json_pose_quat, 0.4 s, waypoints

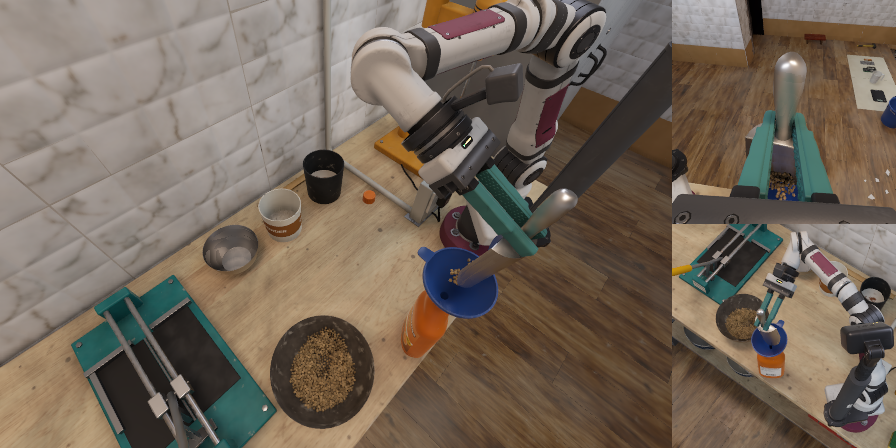R 181 304 467, -69 53 -48, 64 77 -7, 17. Camera 398 493 749, -1 -58 -81, -100 0 2
{"arm": {"position": [0.181, 0.304, 0.467], "rotation": [0.487, -0.310, -0.804, -0.144], "gripper": 0.017}}

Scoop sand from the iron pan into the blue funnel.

{"arm": {"position": [0.181, 0.306, 0.467], "rotation": [0.488, -0.310, -0.803, -0.147], "gripper": 0.000}}
